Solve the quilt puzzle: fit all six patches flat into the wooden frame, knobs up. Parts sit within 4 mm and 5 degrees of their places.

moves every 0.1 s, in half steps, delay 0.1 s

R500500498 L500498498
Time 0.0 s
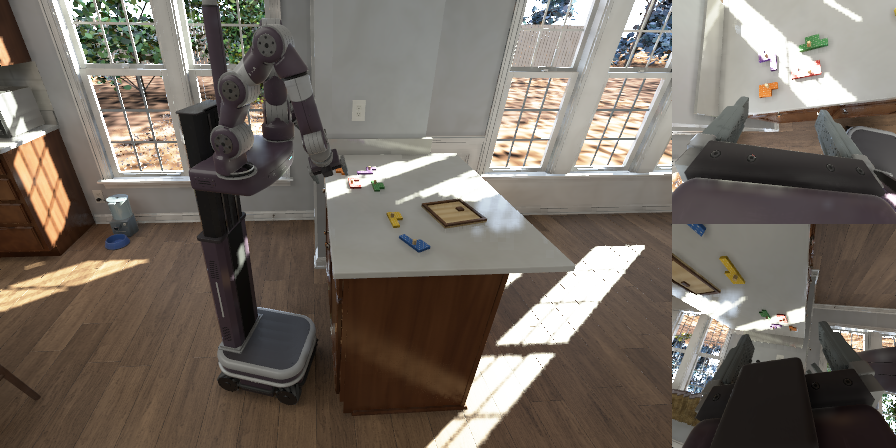C531 R500619538520573565405530496094e461513506 L474614679565573523487540409094e440510636

B500500502
B499501509
R498498500 B498503518
B497505528
B497506537
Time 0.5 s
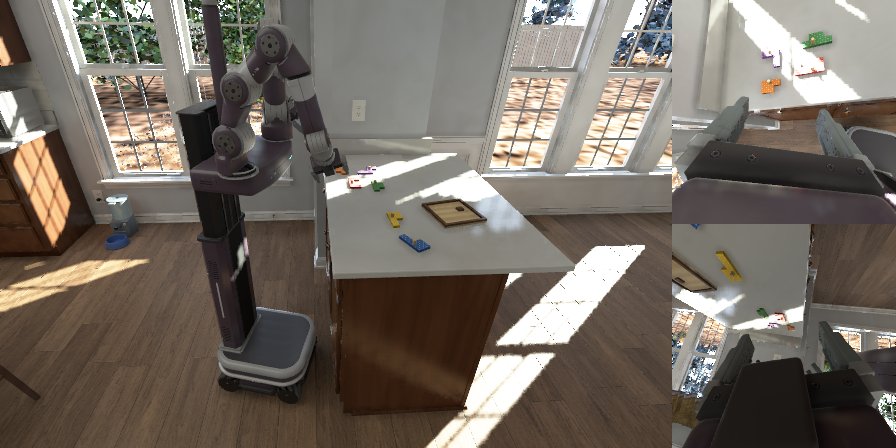C531 R501619541518573566405530492094e463513508 L470614681564573525490540409094e438510637

B496507545
L498500502 B495509551
B494510559
B493510566
B492511571
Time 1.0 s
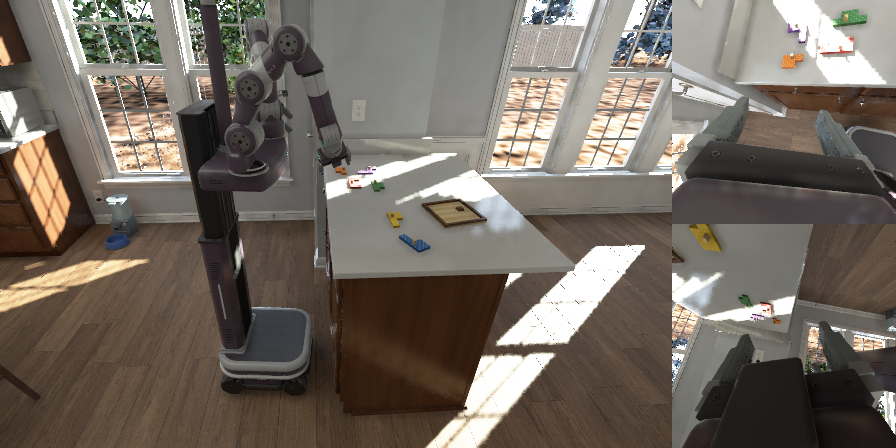C531 R502619563505573568408530474094e471513521 L444614694558573537508540409094e423510644

B492512574
L498498498 B492512578
B492513582
B492513581
B491513582
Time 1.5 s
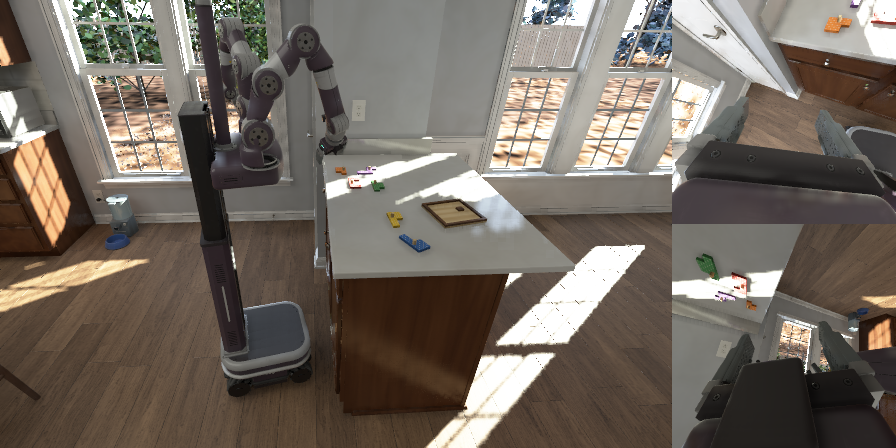C531 R496619594485573566419530449094e478513545 L403614704545573552533540415094e398510649

B491513580
B492513579
B492512576
B493511571
B493510567
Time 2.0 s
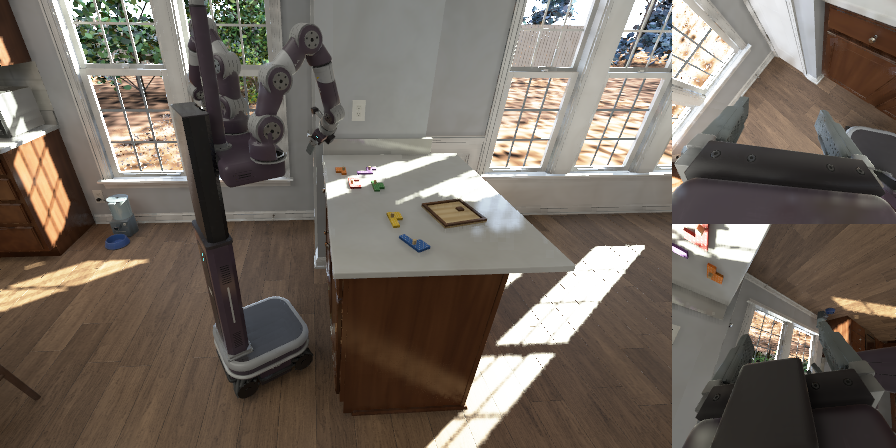C531 R481619623467573559438530428094e478513570 L360614700528573563557540428094e371510646

B494509560
B495509553
B496508545
B496506538
B497504529
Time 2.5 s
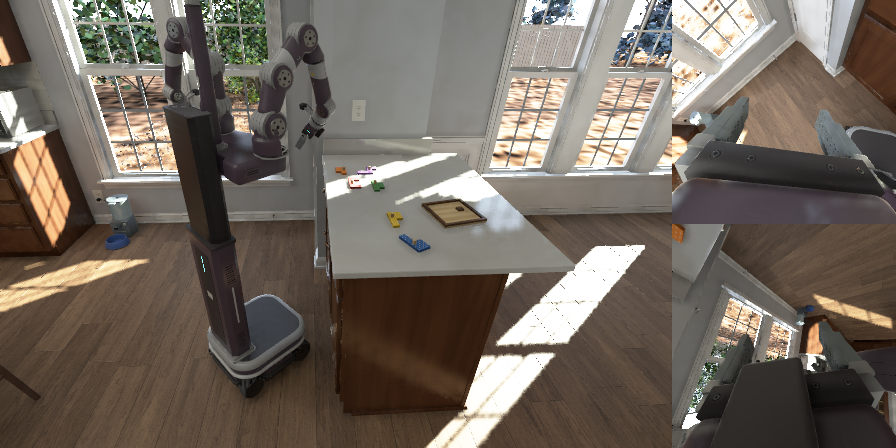C531 R466619639455573551454530416094e473513589 L332614691514573567570540441094e352510640

B498503519
B499502511
B500500506
B500496510
B500491521
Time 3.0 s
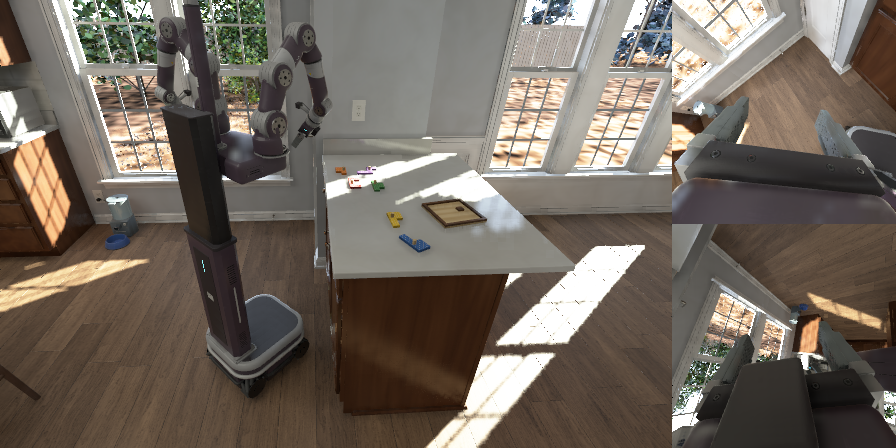C531 R462619643452573548459530414094e471513594 L325614687510573568574540445094e347510637

B501487533
B502483543
B502480553
B502477561
B503474567
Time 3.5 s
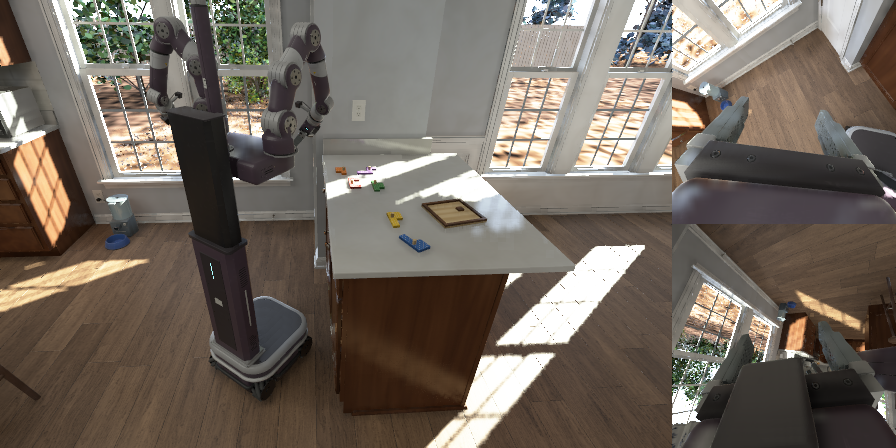C531 R459619647445573541472530409094e476513599 L317614669500573569581540458094e347510625

B503472573
B503471577
B504470579
B504470579
B503471577
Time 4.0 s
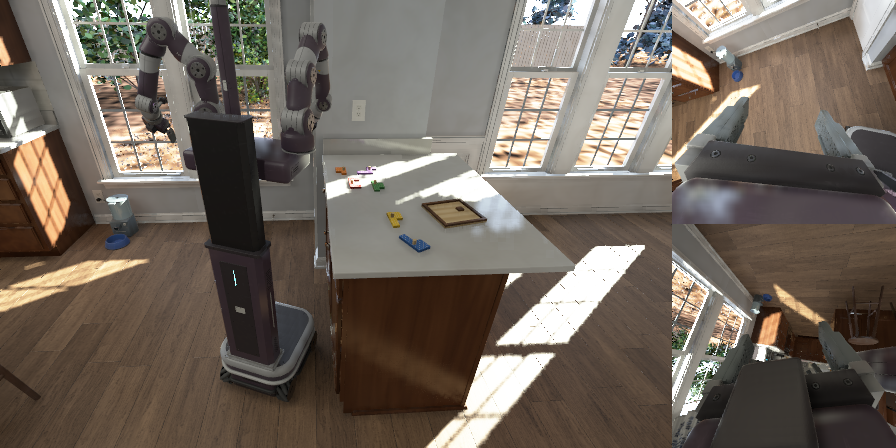C531 R453619654436573524499530405094e482513612 L310614635481573566590540482094e351510601

B503472573
B503474568
B503477560
B502480552
B501483544
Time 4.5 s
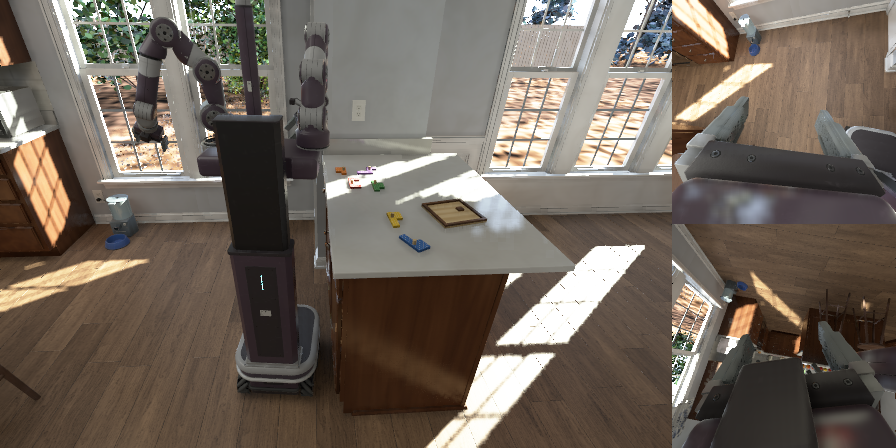C531 R446619658432573507523530407094e484513626 L313614604464573559591540505094e360510581

B501488533
B501492521
B500496510
hold
hold
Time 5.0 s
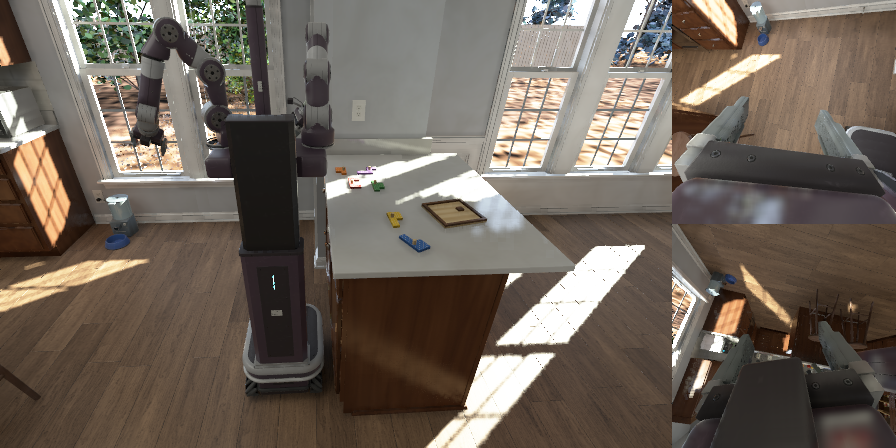C531 R443619659432573501531530410094e484513631 L315614593459573555590540513094e366510573

hold
hold
hold
hold
R505504509502502498500
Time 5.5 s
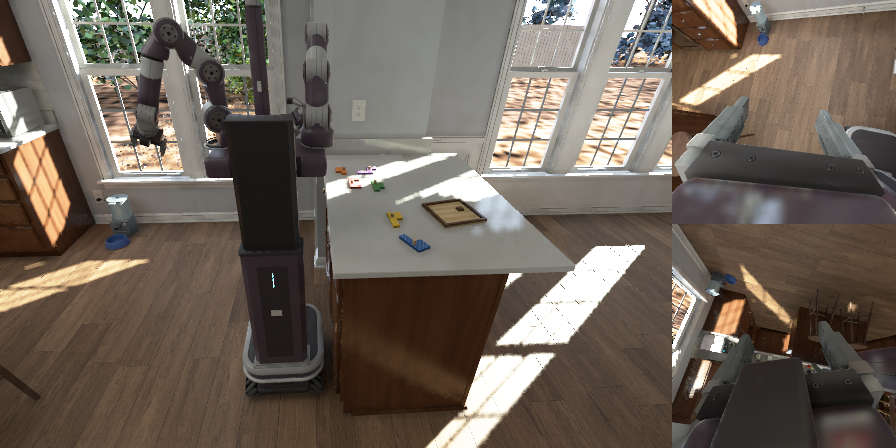C531 R443619659432573501531530410094e484513631 L315614593459573555591540513094e366510573

R513518538509504491500
R530536581518508482500
R551556624526514471500
R576572661532520458500
R603582683535524446500
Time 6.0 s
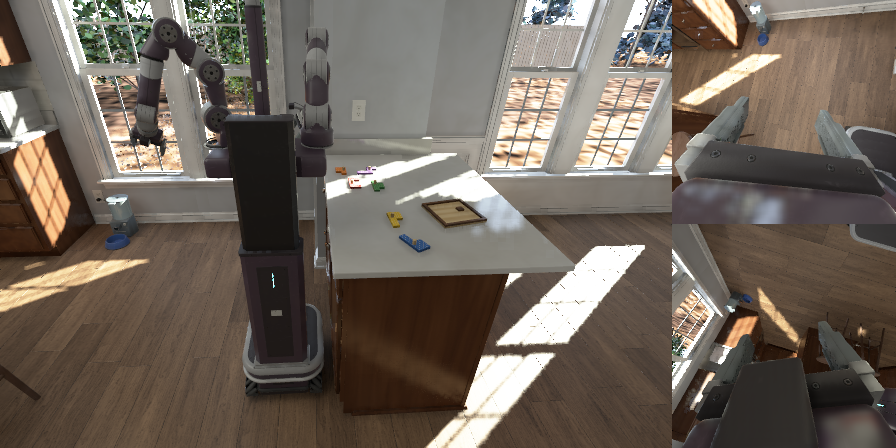C531 R450629679445582517530538413094e484518638 L315614593459573555591540513094e366510573

R627586684533528436500e494574574
R646586666527532429500e492584576
R657580639518534426500
R655572597504536426500
R645564563495538431500e492612549 Le498500500
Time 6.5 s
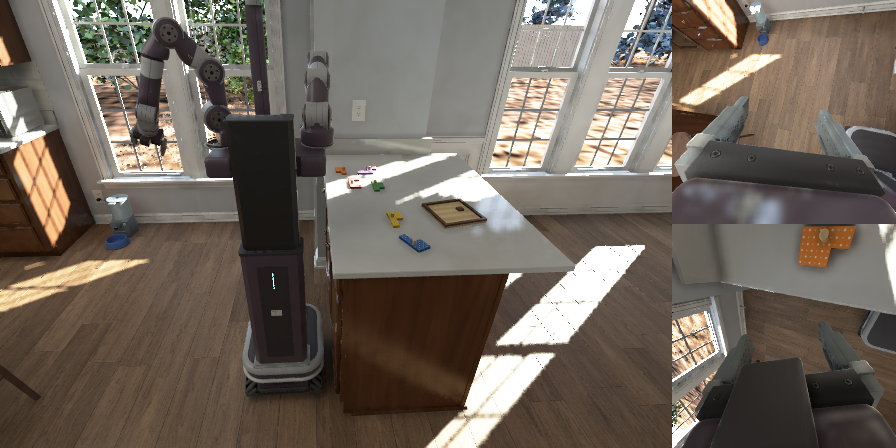C531 R486653721507591541533537413094e484539658 L315614594459573555591540513094e366510573

R622558522486534440500e491610535 Le496500499
R599552487478532451500e492602527 Le496500499
R573544469475528460500e493590519 Le496500499
R549536462478522471500e494572511 Le496500499
R531526466482516482500
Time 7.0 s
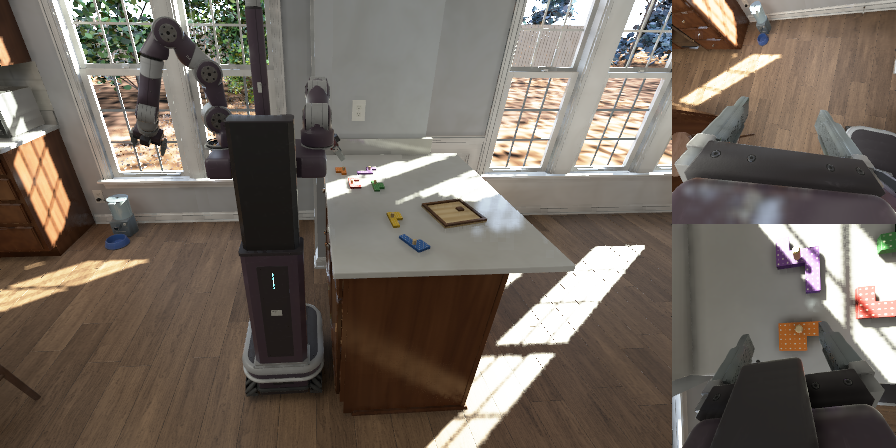C531 R513668723555582516518507402094e483566668 L315614594459573555591540513094e365510573

R515512478489510489500
R505502491
R502500496
hold
hold
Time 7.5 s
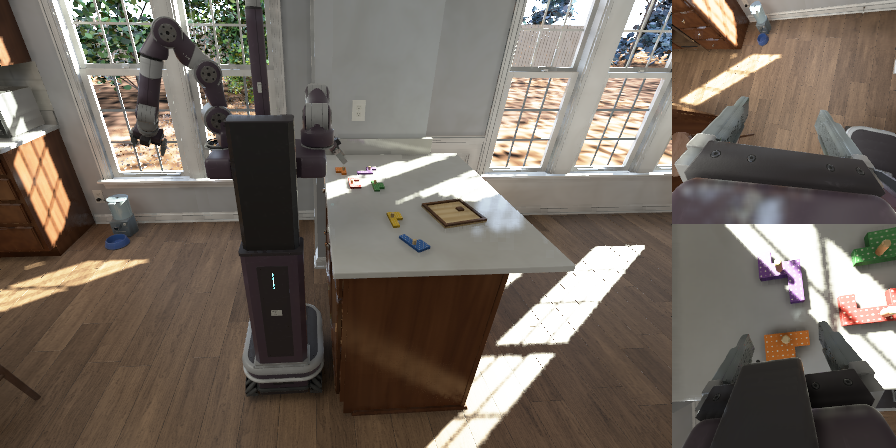C531 R516671719561579507512500401094e482573669 L315614594459573555591540513094e365510573

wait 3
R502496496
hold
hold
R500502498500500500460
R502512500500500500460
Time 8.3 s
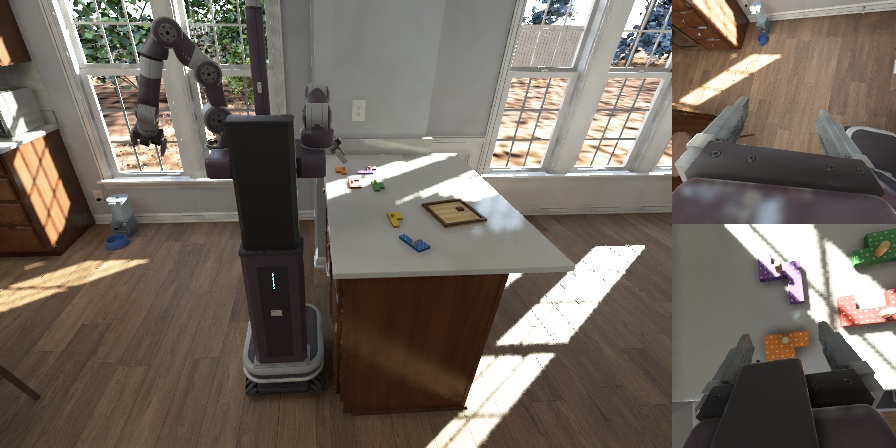C531 R516671719561579507512500401092e482573669 L315614593459573555591540513094e365510573

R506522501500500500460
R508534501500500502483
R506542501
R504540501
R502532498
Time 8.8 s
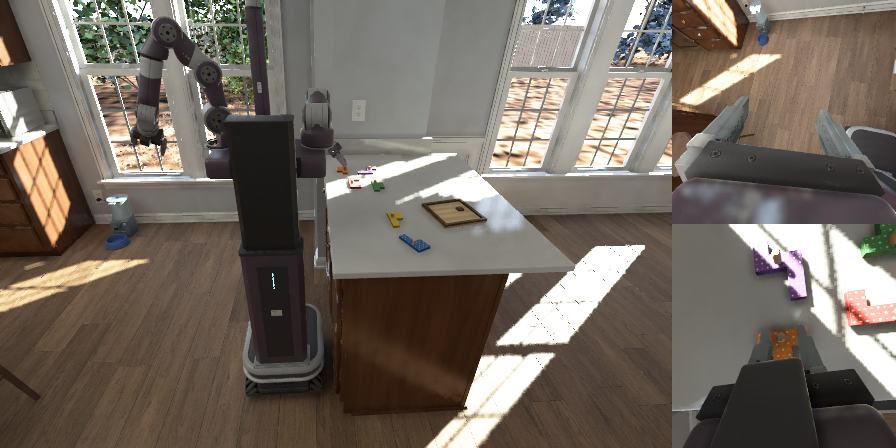C531 R517679720561579507512499401037e483580670 L315614594459573555591540513094e365510573

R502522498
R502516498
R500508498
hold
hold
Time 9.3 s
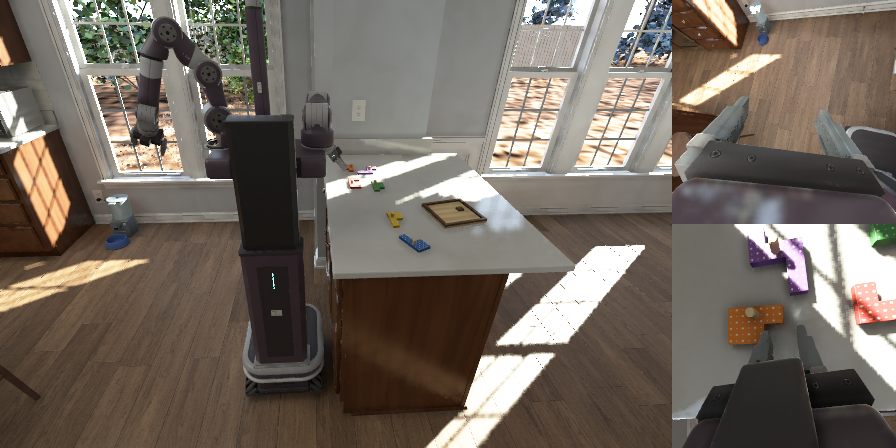C531 R517684720561579507512499401037e483587670 L315614594459573555591540513094e365510573

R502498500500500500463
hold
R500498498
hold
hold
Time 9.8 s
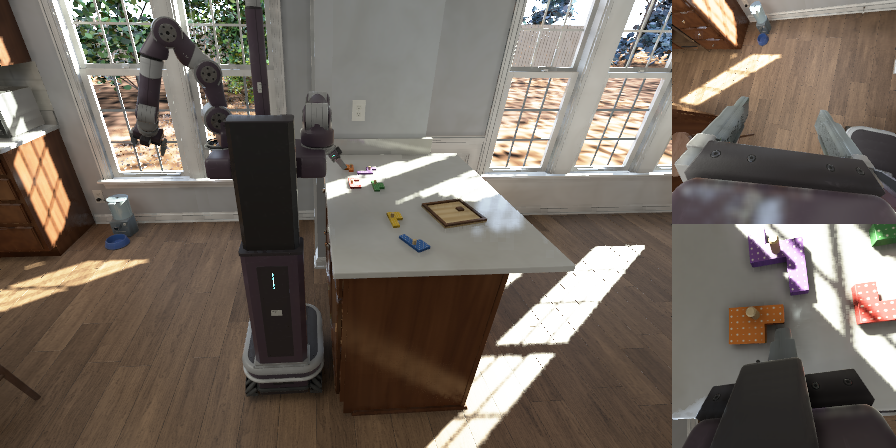C531 R517684720561579507512499401000e483587670 L315614594459573555591540513094e365510573

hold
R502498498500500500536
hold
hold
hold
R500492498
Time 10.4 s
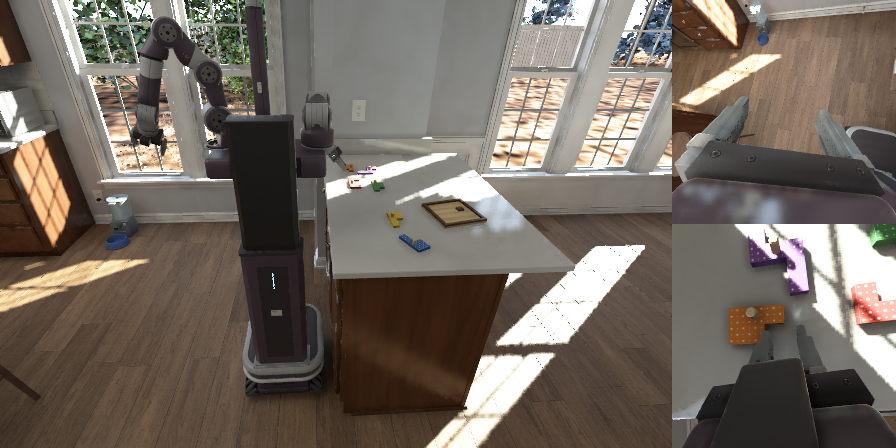C531 R517684720561579507512499401036e483587670 L315614594459573555591540513094e365510573

R500478498
R506468503500498500500
R513464510500496500500
R523468523500494500500
R537480541500492500500
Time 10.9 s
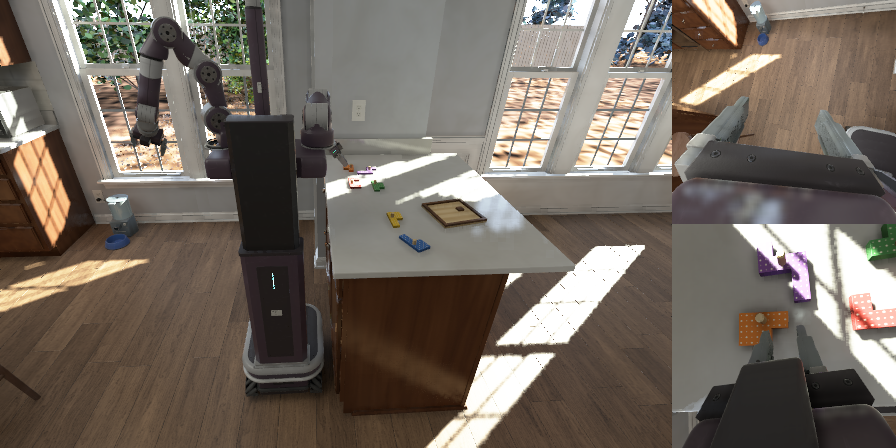C531 R519678722561579508514499401036e484581670 L315614593459573555591540513094e365510573

R543498544500490500500
R540512537500492500500
R531522524502494498500
R519530510502496498500
R508528503
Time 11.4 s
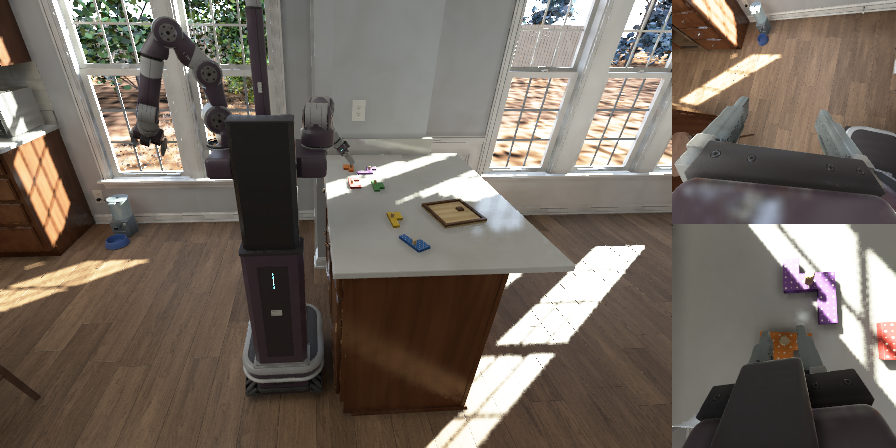C531 R528680731560579512521499402036e490590670 L315614594459573555591540513094e365510573

R502522498
R500512498
R500504498
hold
R500500498
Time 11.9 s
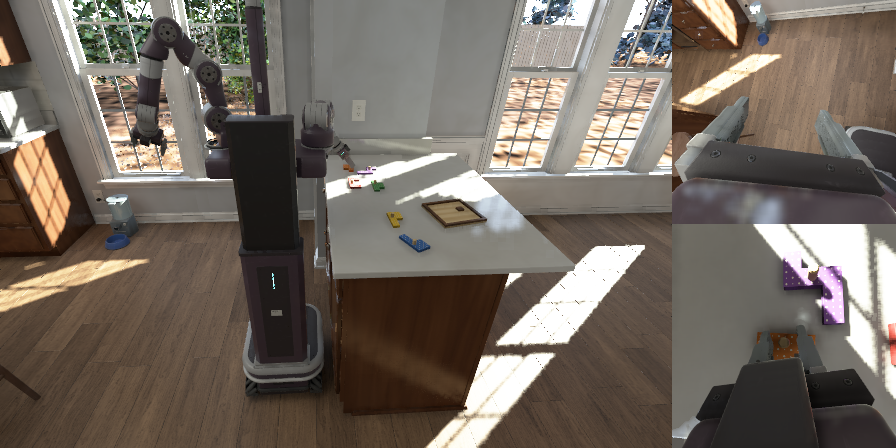C531 R529684731560579512521499402036e490596669 L315614594459573555591540513094e365510573

R500498498500500500464
R500498498
hold
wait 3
R500486498
R502472498
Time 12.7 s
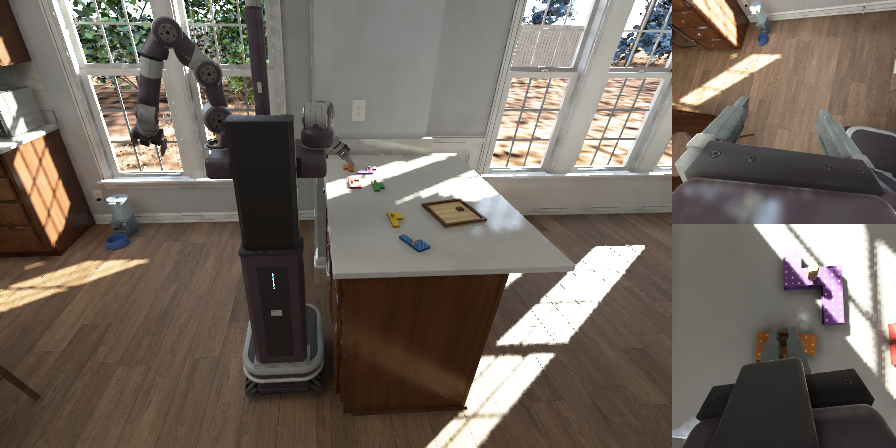C531 R529684731560579512521499402014e490596669 L315614594459573555591540513094e365510573

R504454497
R512448487500498500500
R525448475500492500500
R541454461500488500500
R560466445500484500500
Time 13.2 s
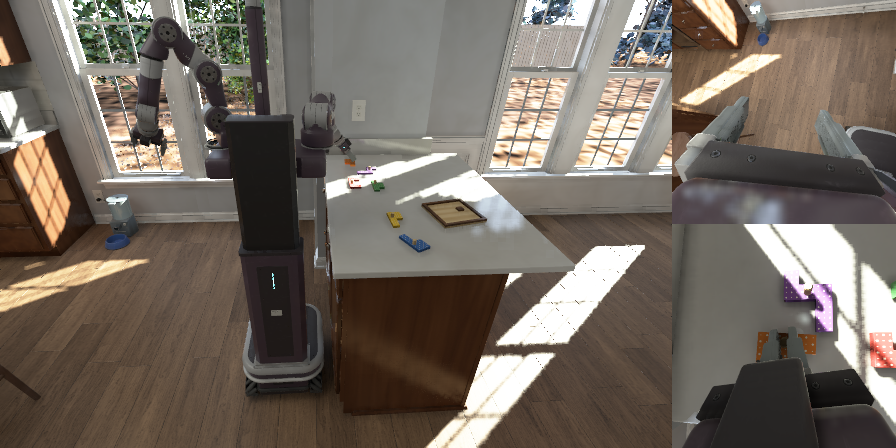C531 R531674729560579515524500403014e492581670 L315614594459573555591540513094e365510573

R571476435498482500500
R578482427498480502500
R578486427500480500500
R578488425500482500500
R576488425498482500500
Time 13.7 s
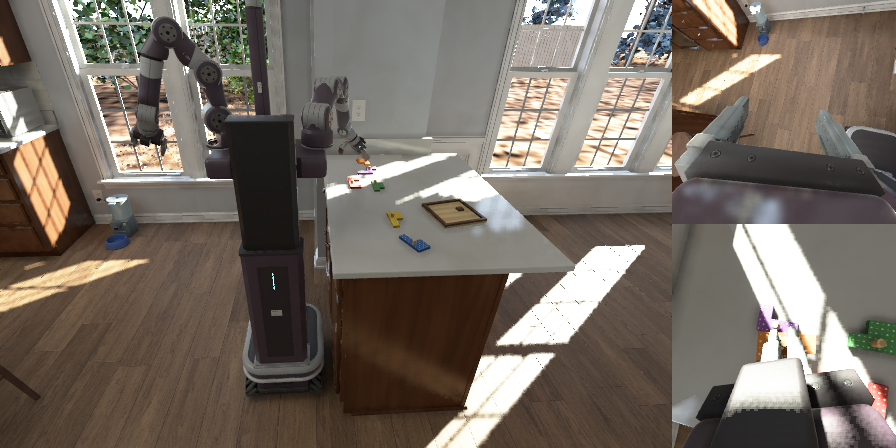C531 R550667713556579526541500409014e506563662 L315614594459573555590540513094e365510573

R576488425498484500500
R576490425500486500500
R578490427500488500500
R578492427500488498500
R578494425500490498500
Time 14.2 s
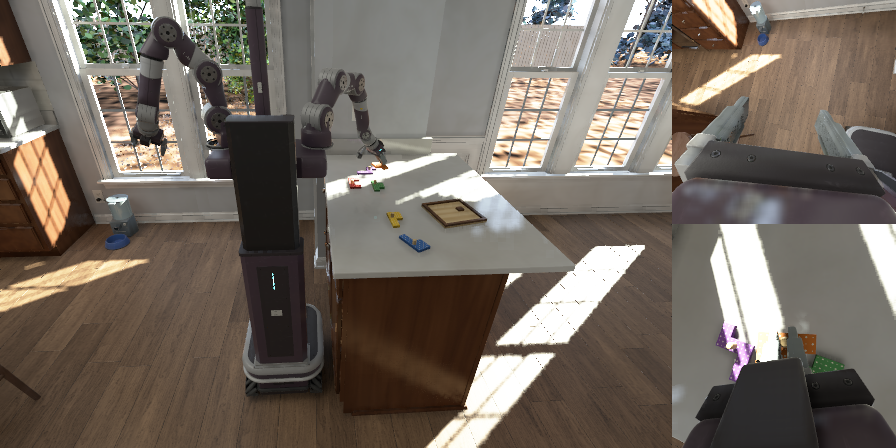C531 R570665693551579533554500416014e522558646 L315614593459573555590540513094e365510573

R578494425500490500500e536512428 Le498500500
R578494427500492500500
R576494425498494498500
R576496425498496498500
R578498425
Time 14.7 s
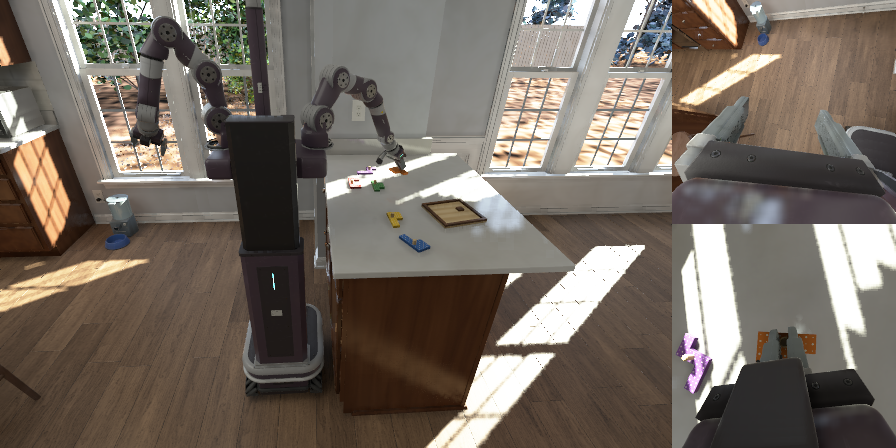C531 R592664674549579538561500421014e532561627 L315614593459573555590540513094e365510573

R578500425500498500500
R580500426
R580502426
R578502425500504500500
R576502425500506498500
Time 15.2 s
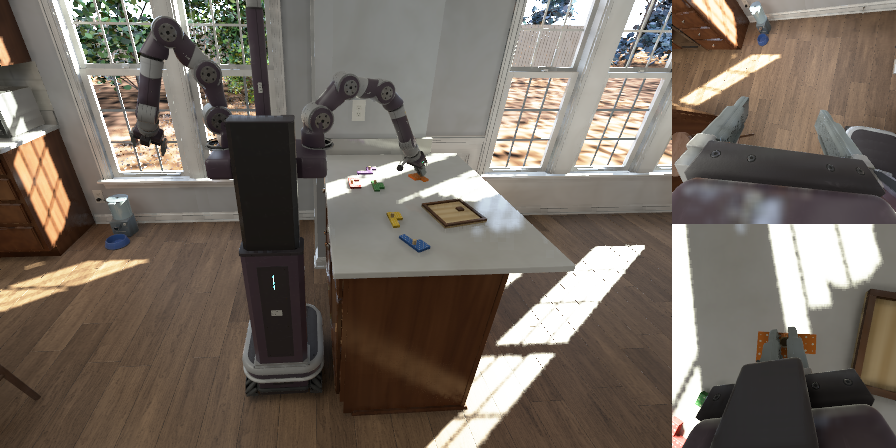C531 R613664654548579539562501422014e550561617 L315614593459573555591540513094e365510573

R576502427498506498500
R578502427498506498500
R580504426500508498500
R582506428500510498500
R580506430500512498500
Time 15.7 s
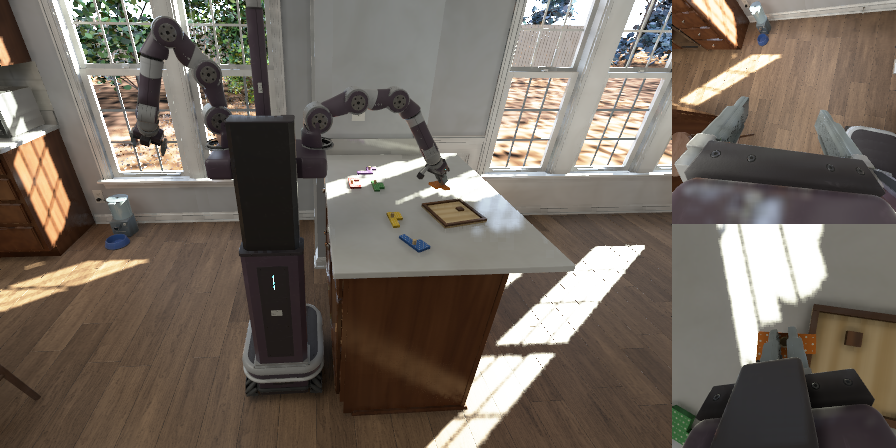C531 R635666633550579536558501418014e562567604 L315614593459573555591540513094e365510573

R573510437500512498500
R563514446498512498500
R545522461498508498500
R529526478500506498500
R515524492
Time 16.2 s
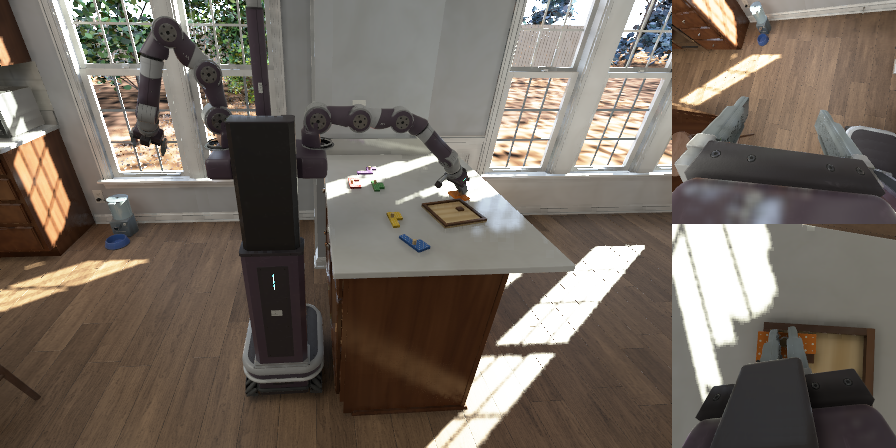C531 R652671617552580531550501413014e565584595 L315614593459573555590540513094e365510573

R504518501
R499508506
hold
hold
hold
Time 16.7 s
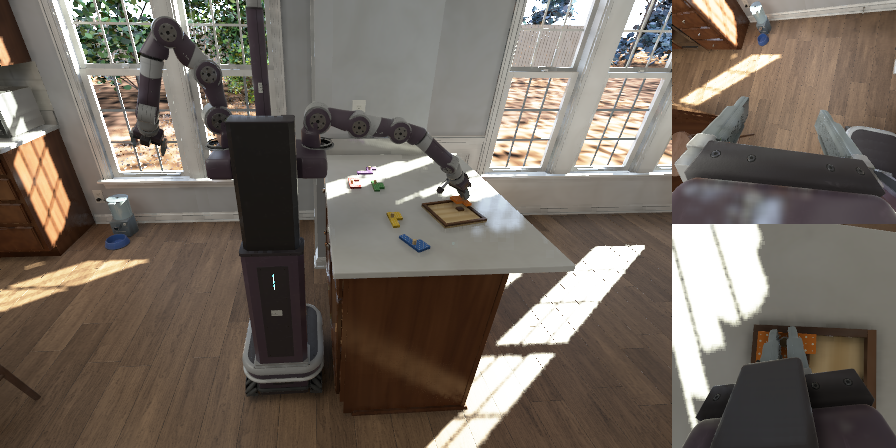C531 R654676615553579530548501413014e564593595 L315614593459573555590540513094e365510573

hold
hold
R496498503
R495496505
hold
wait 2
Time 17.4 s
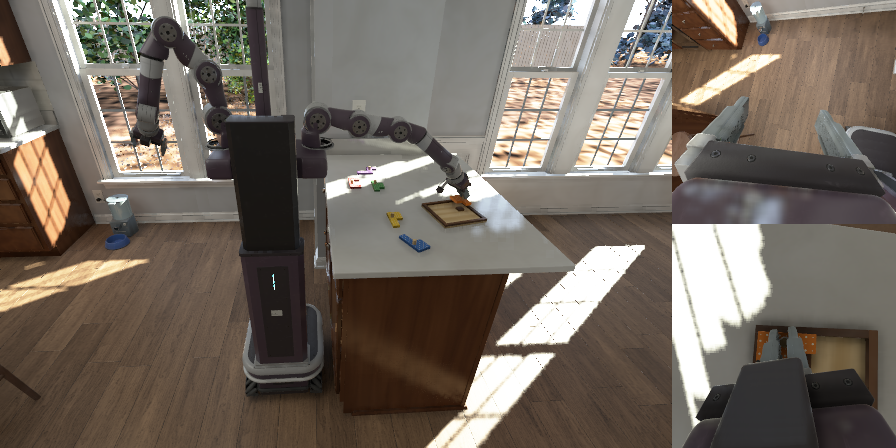C531 R654675616553579530549501413014e565592595 L315614593459573555590541513094e365510573

R498500502
R498504502
R498508504498498500500
R498508504
R498508504
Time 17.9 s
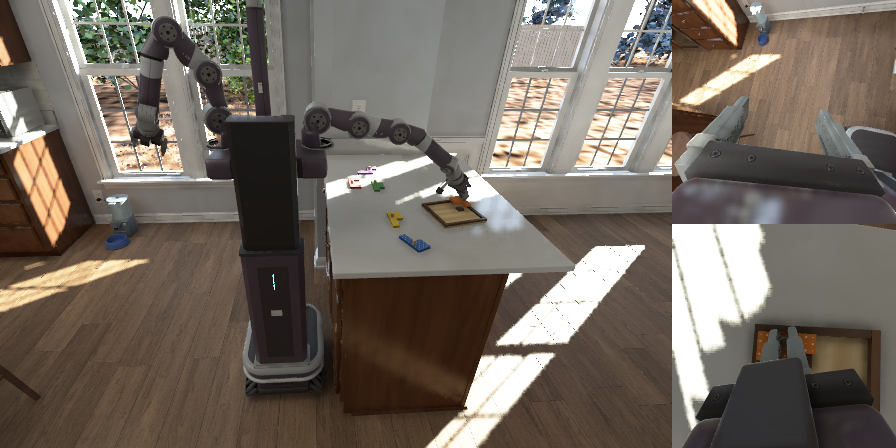C531 R654677616553579530549500413014e564594595 L315614593459573555590541513094e365510573

R498508502
R498508502
R498508500
R498510500
R500508502
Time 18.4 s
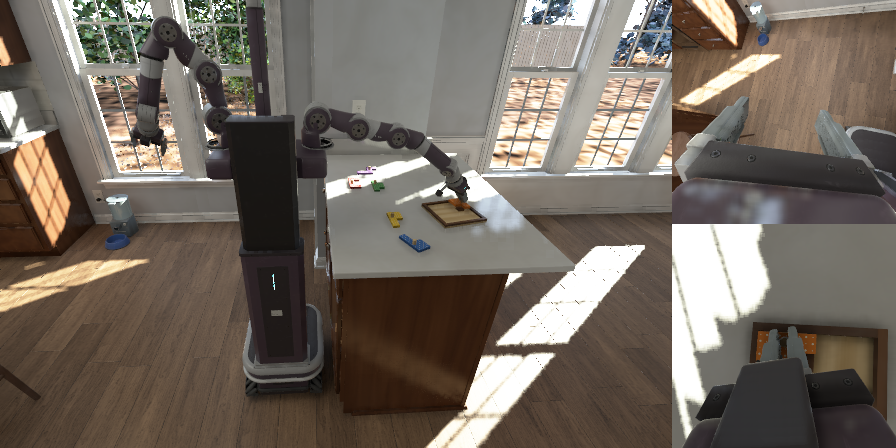C531 R654680616553579530549500413014e563598595 L315614593459573555590541513094e365510573

R498508502
R500508502
hold
hold
hold
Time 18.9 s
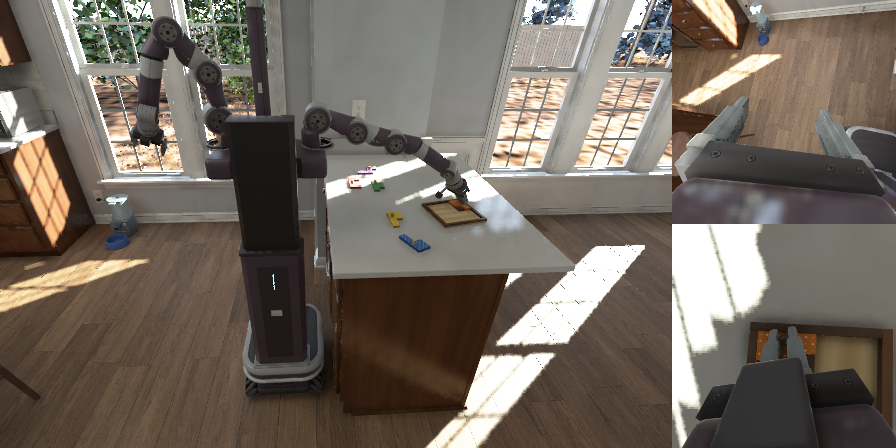C531 R654682616553579530549500413014e562605595 L315614593459573555590540513094e365510573

hold
hold
R498500502500500500510
R498500502500500500509
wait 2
R498490502
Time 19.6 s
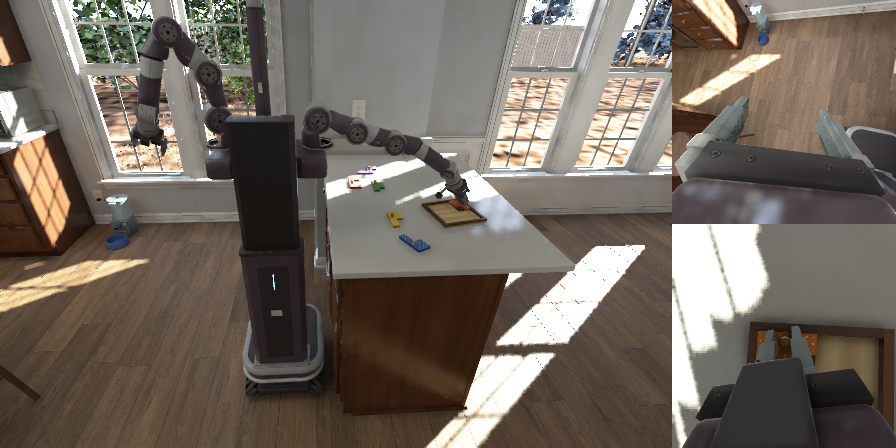C531 R654683617553579530549500413023e562605595 L315614593459573555590541513094e365510573

R498478502
R494466503
R483456508
R466452516500498500500
R442456527500496502500
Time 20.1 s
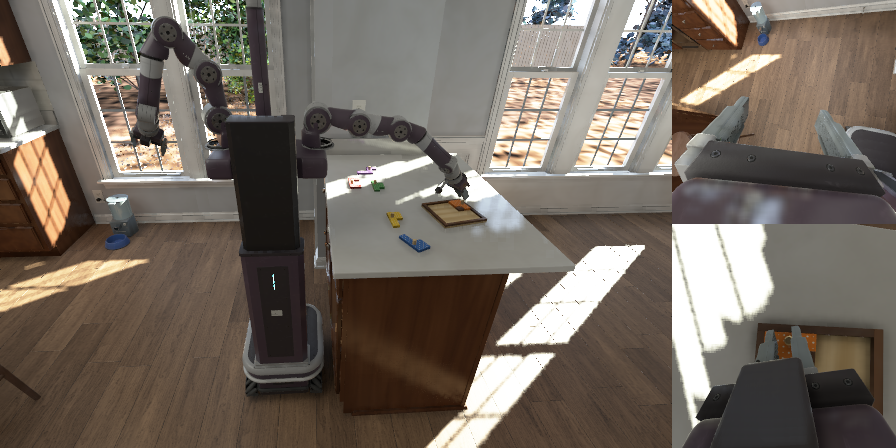C531 R652675618553579530549500413023e565592596 L315614593459573555590541513094e365510573

R423464536500494502503
R406476542500494502500
R395484545498492502500e478424529
R393486547498492504500e476432531 Le502500500
R395488547499492504504
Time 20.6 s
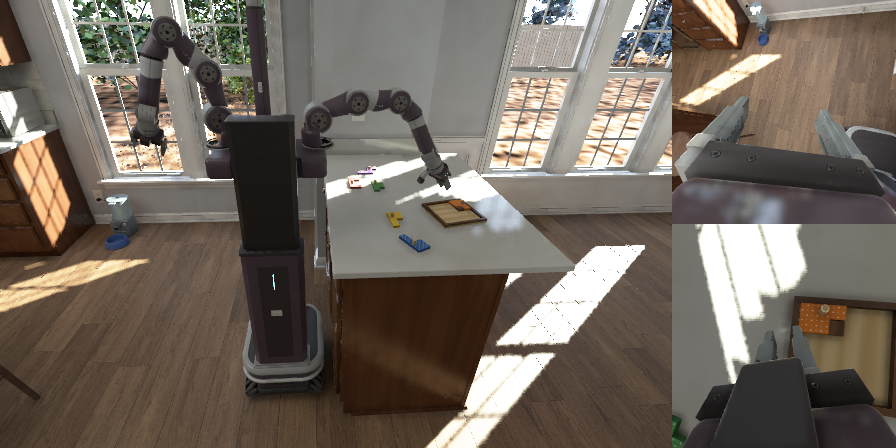C531 R630668627552579532554500416026e562566602 L315614593459573555590541513094e365510572

R395490549500492502500
R395490549500492502500
R397494549500492502500
R399494549500492502504
R399496549500492502500
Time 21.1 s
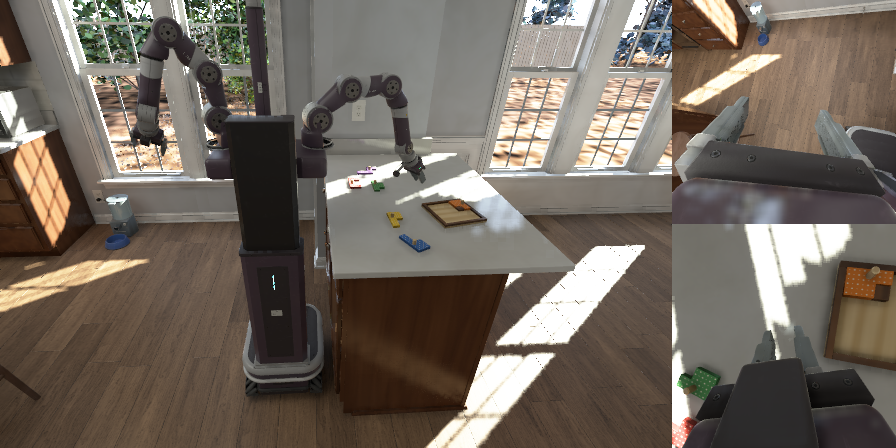C531 R603665639548580535559500419034e553554611 L315614593459573555590541513094e365510573

R399498549500492502500
R397500549500492502500
R397500549502492502500
R399502549502492500500
R399504549500490500503
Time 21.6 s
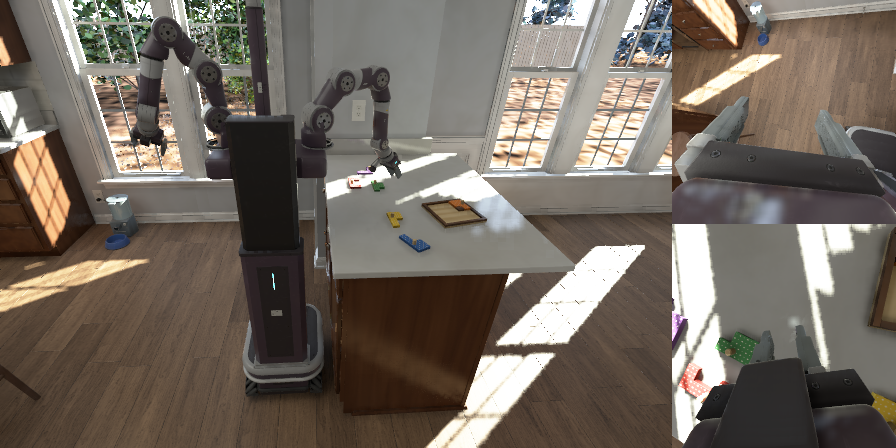C531 R575665652545581537564500423034e542549623 L315614593459573555590541513094e365510573

R399506549500492502500
R399508549502492502500
R397508547502492502500
R399510547500492502500
R399512547500492502500
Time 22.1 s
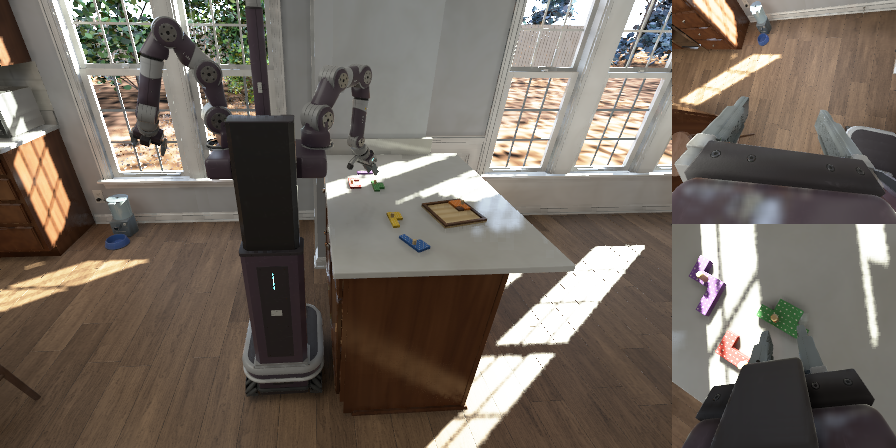C531 R548666664542581540569500427037e527550640 L315614593459573555590541513094e365510573

R406514544500492502500
R418518538500492502500
R438522530
R461520519
R481514510502498500500
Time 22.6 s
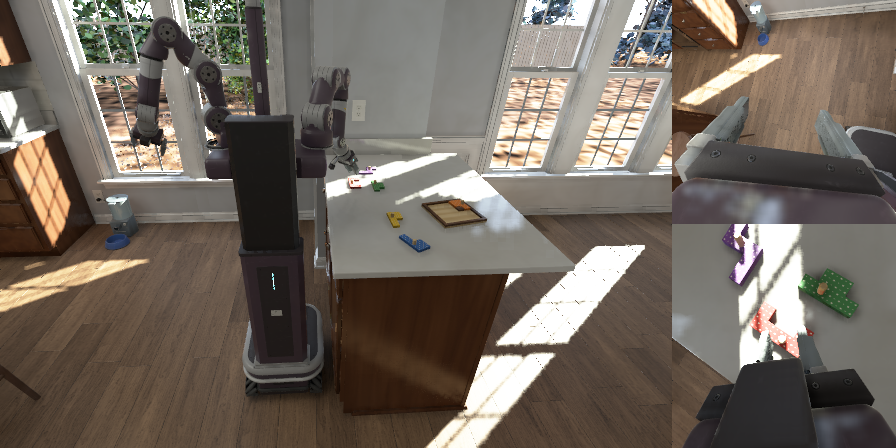C531 R527671674540582541573499431037e506554653 L315614593459573555591540513094e365510573

R492506503
hold
hold
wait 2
R502500498
hold
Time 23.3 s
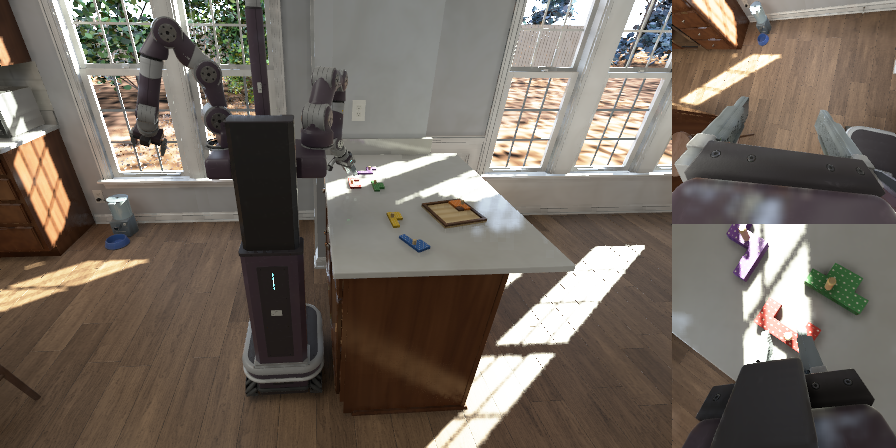C531 R525673675539582542573500432037e504556654 L315614593459573555591540513094e365510573

R502500498
R502500498
hold
hold
R504510502
R508520503498500502500
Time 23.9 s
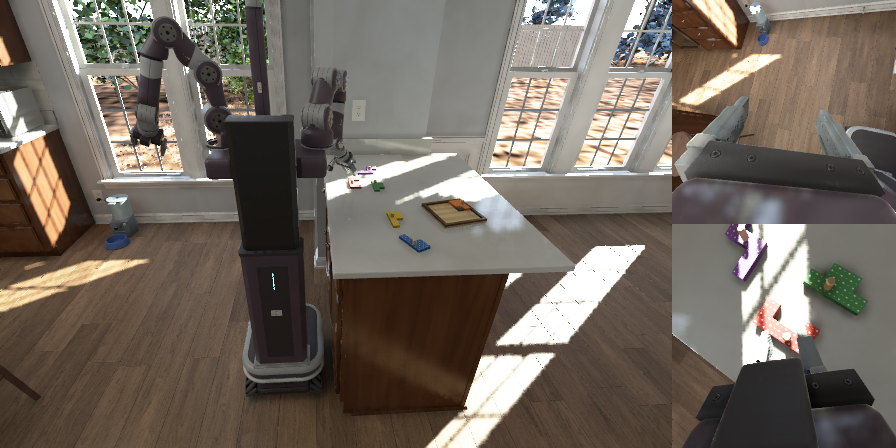C531 R525673674539582542573500432037e504556654 L315614593459573555591540513094e365510573

R509528505
R509534505
R506532503
R502526500
R500520500
